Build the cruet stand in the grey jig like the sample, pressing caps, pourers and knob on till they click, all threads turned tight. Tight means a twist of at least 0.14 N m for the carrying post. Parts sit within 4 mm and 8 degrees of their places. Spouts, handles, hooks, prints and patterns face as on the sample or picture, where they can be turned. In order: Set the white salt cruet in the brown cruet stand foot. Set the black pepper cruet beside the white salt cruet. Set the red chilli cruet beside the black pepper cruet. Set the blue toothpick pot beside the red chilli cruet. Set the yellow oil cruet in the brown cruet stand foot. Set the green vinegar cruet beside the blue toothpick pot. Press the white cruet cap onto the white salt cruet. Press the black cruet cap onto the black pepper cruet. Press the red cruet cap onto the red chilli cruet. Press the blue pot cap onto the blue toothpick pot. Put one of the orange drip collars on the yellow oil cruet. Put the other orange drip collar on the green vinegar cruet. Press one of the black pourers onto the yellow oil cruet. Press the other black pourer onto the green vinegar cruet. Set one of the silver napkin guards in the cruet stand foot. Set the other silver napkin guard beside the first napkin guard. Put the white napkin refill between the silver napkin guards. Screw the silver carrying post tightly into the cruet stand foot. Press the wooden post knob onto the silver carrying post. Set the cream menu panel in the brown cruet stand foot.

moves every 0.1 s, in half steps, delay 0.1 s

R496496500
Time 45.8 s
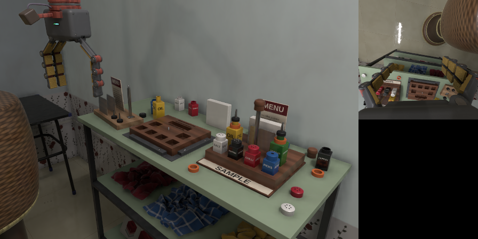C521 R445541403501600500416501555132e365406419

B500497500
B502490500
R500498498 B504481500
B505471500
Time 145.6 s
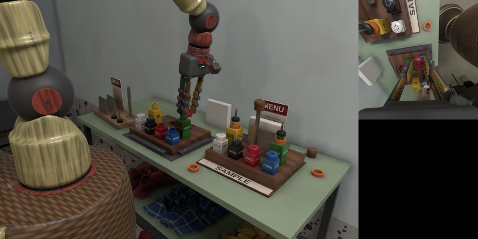C521 R510570458487598516421500439030e452438401

R416526559508498504500
R426526551508498504500
R441524542506498504500
R459520527
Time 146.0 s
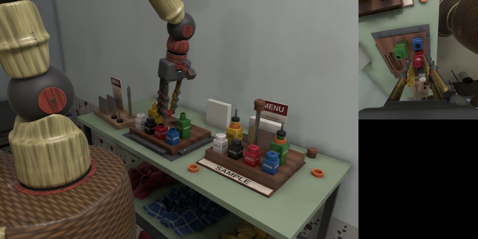C521 R494576470484597519422500437030e448438404

R477516515
R492508506502500502500
hold
hold
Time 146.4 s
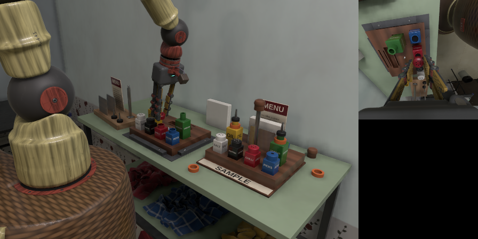C521 R489579474483596520422499437030e449439406

hold
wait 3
R502498496
hold
hold
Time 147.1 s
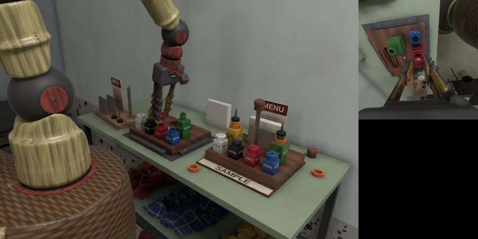C521 R490579473483596520422499437030e449439406

hold
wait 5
R502514494
R504530492500502500500
R504530494
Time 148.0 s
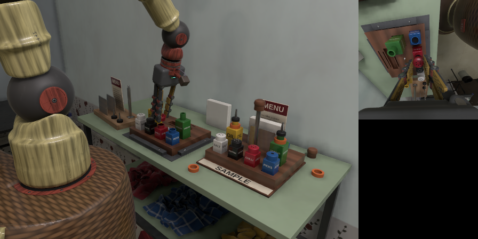C521 R490582473483596520422499437030e450440407

R500516498
R496506500
R492502502500500498500
R494504504496500496500
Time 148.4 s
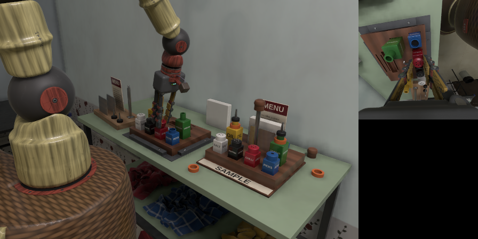C521 R490586473483596520422499438030e452442409

R498506502492500492500
R500504500492500494500
hold
hold
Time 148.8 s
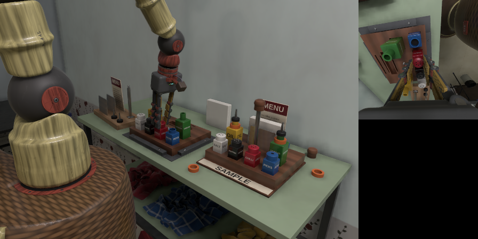C521 R489587474487598516422500438030e452442411

hold
hold
R498498500490500492500
R496500502481500483500
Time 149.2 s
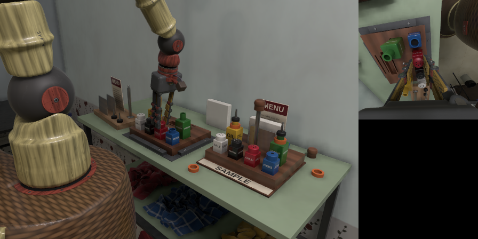C521 R489587473488598515422500438030e452441411

R496500504479500481500
R498502502482500485500
R500506498490500492500
R500512496
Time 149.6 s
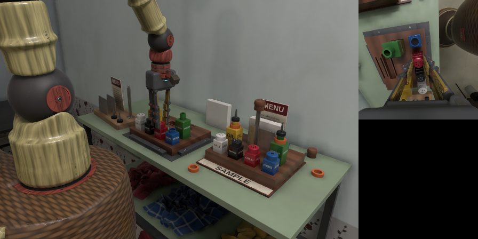C521 R489588475499600501422500438030e450441415

R498520494
R498528492
R498532492
R498536492
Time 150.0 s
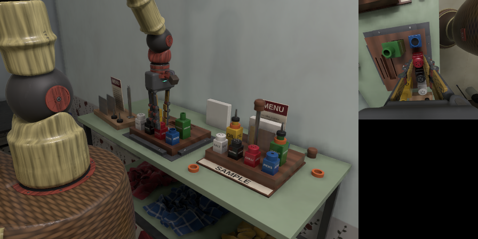C521 R489588475500600501422501438030e450442416

hold
hold
R498518494
R500504496
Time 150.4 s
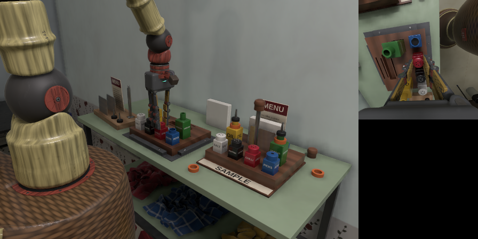C521 R489588475500600501422501438030e450442417

R500494496
R500488496
R498486494
R498488494
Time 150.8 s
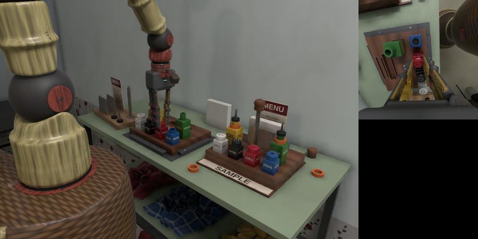C521 R489588475500600500422500438030e450441416

hold
hold
hold
R500502498
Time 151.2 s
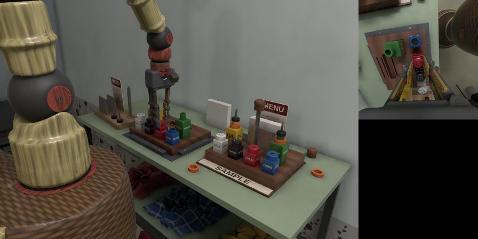C521 R489587474500600501422500438030e449441415

R502506496
R502506496
R500502498500500500513
hold
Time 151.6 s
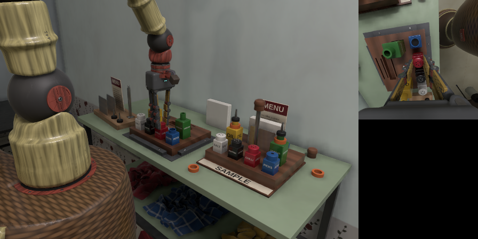C521 R489588474500600501422500438030e450441416

hold
hold
hold
hold
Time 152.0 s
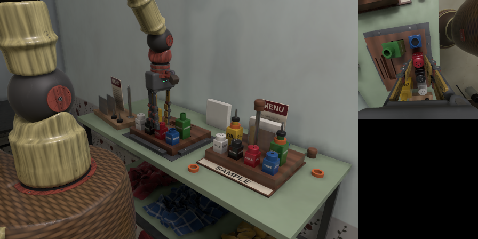C521 R489588474500600500422500438042e450441416

hold
hold
R500480496
R502458498
R510434502500502500500
